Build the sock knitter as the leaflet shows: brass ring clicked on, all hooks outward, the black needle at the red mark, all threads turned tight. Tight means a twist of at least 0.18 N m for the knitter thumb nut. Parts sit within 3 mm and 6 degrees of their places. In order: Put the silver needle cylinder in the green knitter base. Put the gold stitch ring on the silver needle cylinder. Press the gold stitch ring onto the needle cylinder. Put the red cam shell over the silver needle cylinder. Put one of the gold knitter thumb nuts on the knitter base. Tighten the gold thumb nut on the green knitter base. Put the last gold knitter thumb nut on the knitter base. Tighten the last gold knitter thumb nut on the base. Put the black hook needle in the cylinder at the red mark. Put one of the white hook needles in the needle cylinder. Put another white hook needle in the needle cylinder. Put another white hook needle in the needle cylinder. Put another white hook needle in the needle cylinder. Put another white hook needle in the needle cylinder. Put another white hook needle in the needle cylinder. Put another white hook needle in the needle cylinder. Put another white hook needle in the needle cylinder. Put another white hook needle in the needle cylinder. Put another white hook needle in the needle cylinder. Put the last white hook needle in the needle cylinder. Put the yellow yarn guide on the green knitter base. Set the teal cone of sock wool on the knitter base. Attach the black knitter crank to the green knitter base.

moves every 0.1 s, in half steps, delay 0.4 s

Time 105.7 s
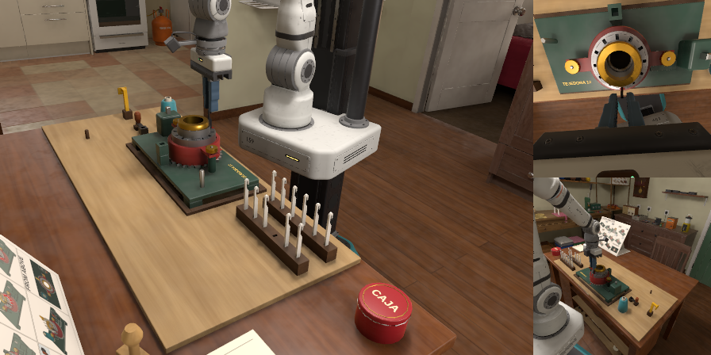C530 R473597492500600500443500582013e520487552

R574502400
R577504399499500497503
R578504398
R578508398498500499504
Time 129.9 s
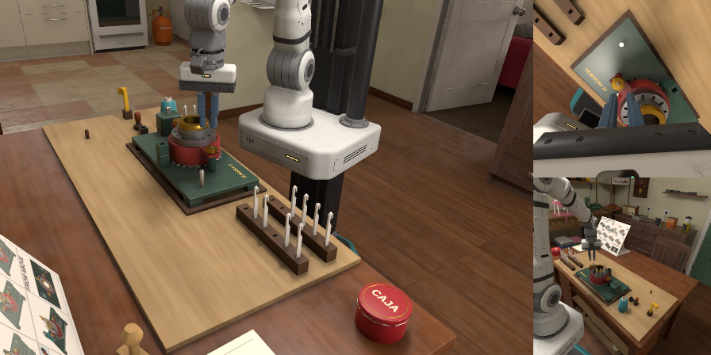C530 R478600464500600501401500512016e511490531

R560518405498562499500
R550516421498552499500
R536510445498536499500
R522506464498522499500
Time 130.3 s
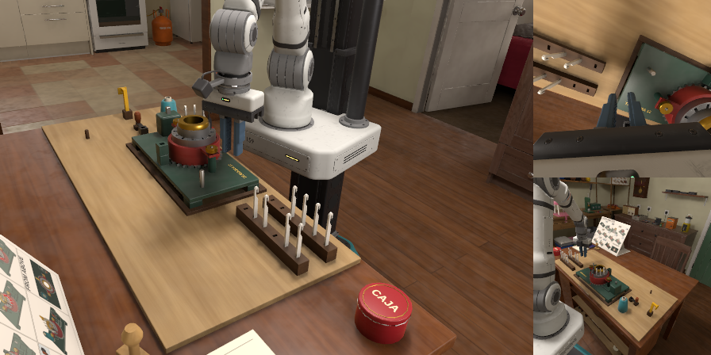C530 R492604442500600501418499557016e512495515

R509502485498512499500
hold
R500500500500500500500
hold
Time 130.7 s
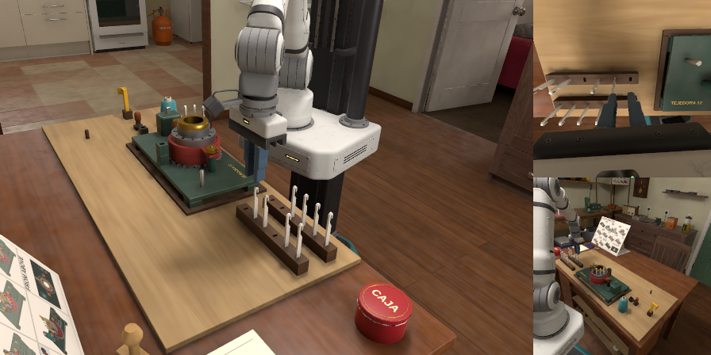C530 R501607428500600501441499580016e514500505

R500504500
R500516500
R498532499
R498540499
